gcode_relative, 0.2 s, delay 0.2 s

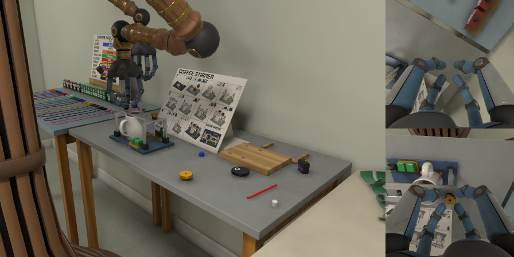R 401 109 149, -1 0 -100, 67 74 0, 36, tips 0 -28 179, 28 0 179, 0 28 179, -28 0 179. L 637 312 207, 0 1 -100, 28 96 1, 32, tips 0 26 179, 25 0 179, 0 -26 179, -25 0 178. Base. Camera -281 -1000 452, 66 68 -31, 72 -69 1

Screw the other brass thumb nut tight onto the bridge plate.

T1 G91 G1 X-0.4 Y0.9 Z-0.9 A0.0 B0.0 C0.0 S36.3
T2 G91 G1 X0.0 Y0.0 Z0.0 A0.0 B0.0 C0.0 S31.9
